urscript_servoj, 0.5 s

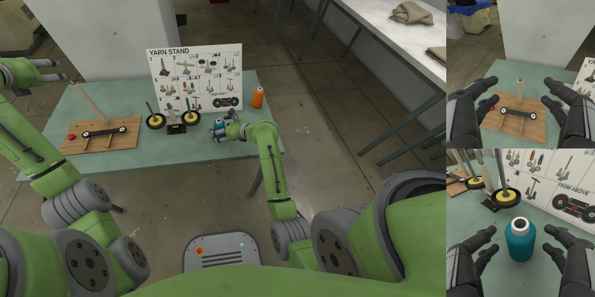R joints -2 -29 61 80 56 -79 74, 574 -54 77, 63 53 -57, 64 -77 0, 79, tips 19 -48 147, 18 48 146, -18 48 147, -18 -48 147. L joints 34 6 76 61 52 -106 110, 623 468 348, 83 17 -53, 20 -98 0, 76, tips 19 46 146, 18 -46 146, -18 -46 147, -18 46 147. Torso joints 589. Base. Camera 101 -7 661, 53 -7 -85, -12 -99 0
servoj([-0.0324, -0.5038, 1.0563, 1.3945, 0.9728, -1.3813, 1.2865]) # right
rq_move(94) # right
set_thumb([0.019, -0.048, 0.147]) # right
set_index([0.018, 0.048, 0.146]) # right
set_middle([-0.018, 0.048, 0.147]) # right
set_ring([-0.018, -0.048, 0.147]) # right
servoj([0.5971, 0.1105, 1.3208, 1.0670, 0.9125, -1.8445, 1.9228]) # left
rq_move(101) # left
set_thumb([0.019, 0.046, 0.146]) # left
set_index([0.018, -0.046, 0.146]) # left
set_middle([-0.018, -0.046, 0.147]) # left
set_ring([-0.018, 0.046, 0.147]) # left
set_torso([0.589])
set_base([0.000, 0.000, 0.0000])

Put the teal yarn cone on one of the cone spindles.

servoj([-0.0349, -0.4979, 1.0415, 1.3856, 0.9672, -1.3595, 1.2708]) # right
rq_move(122) # right
set_thumb([0.019, -0.040, 0.147]) # right
set_index([0.018, 0.039, 0.147]) # right
set_middle([-0.018, 0.040, 0.147]) # right
set_ring([-0.018, -0.041, 0.147]) # right
set_ring([-0.018, 0.045, 0.147]) # left
set_base([0.000, 0.000, 0.0002])
